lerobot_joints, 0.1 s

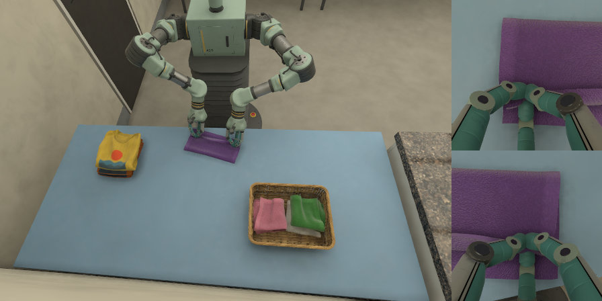R joints 114 10 -136 119 -136 69 50, 498 -92 824, 46 -12 -88, -61 -76 -21, 0, tips 0 -7 147, 5 1 147, -9 6 148. L joints 99 30 -117 113 -141 70 4, 546 101 822, 45 -11 -88, 24 -94 24, 0, tips 0 4 147, 6 -3 146, -11 -7 145. Torso joints 281. Base. Camera 1155 175 1835, -49 -10 -87, -7 99 -7
{"right_j1.pos": 114.2, "right_j2.pos": 9.9, "right_j3.pos": -136.2, "right_j4.pos": 119.4, "right_j5.pos": -135.6, "right_j6.pos": 68.8, "right_j7.pos": 50.0, "right_grip.pos": 0, "right_thumb_x.pos": 0.0, "right_thumb_y.pos": -6.8, "right_thumb_z.pos": 146.8, "right_index_x.pos": 4.6, "right_index_y.pos": 1.4, "right_index_z.pos": 147.5, "right_middle_x.pos": -8.9, "right_middle_y.pos": 5.7, "right_middle_z.pos": 148.4, "left_j1.pos": 99.0, "left_j2.pos": 29.9, "left_j3.pos": -116.7, "left_j4.pos": 113.3, "left_j5.pos": -141.3, "left_j6.pos": 69.5, "left_j7.pos": 4.1, "left_grip.pos": 0, "left_thumb_x.pos": 0.0, "left_thumb_y.pos": 3.8, "left_thumb_z.pos": 146.6, "left_index_x.pos": 6.3, "left_index_y.pos": -3.0, "left_index_z.pos": 146.2, "left_middle_x.pos": -11.0, "left_middle_y.pos": -7.4, "left_middle_z.pos": 144.5, "t1.pos": 281.3, "forward.pos": 0.0, "left.pos": 0.0, "turn_left.pos": 0.0}

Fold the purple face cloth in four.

{"right_j1.pos": 114.2, "right_j2.pos": 9.9, "right_j3.pos": -136.3, "right_j4.pos": 119.4, "right_j5.pos": -135.7, "right_j6.pos": 68.6, "right_j7.pos": 49.9, "right_grip.pos": 37, "right_thumb_x.pos": 0.0, "right_thumb_y.pos": 25.6, "right_thumb_z.pos": 122.5, "right_index_x.pos": -34.4, "right_index_y.pos": -19.6, "right_index_z.pos": 106.3, "right_middle_x.pos": 33.1, "right_middle_y.pos": -18.8, "right_middle_z.pos": 105.8, "left_j1.pos": 98.8, "left_j2.pos": 29.8, "left_j3.pos": -116.8, "left_j4.pos": 113.5, "left_j5.pos": -141.7, "left_j6.pos": 69.8, "left_j7.pos": 4.7, "left_grip.pos": 30, "left_thumb_x.pos": 0.0, "left_thumb_y.pos": -27.8, "left_thumb_z.pos": 121.5, "left_index_x.pos": -29.1, "left_index_y.pos": 16.6, "left_index_z.pos": 110.3, "left_middle_x.pos": 22.7, "left_middle_y.pos": 13.4, "left_middle_z.pos": 114.0, "t1.pos": 281.2, "forward.pos": -0.2, "left.pos": 0.2, "turn_left.pos": 0.0}
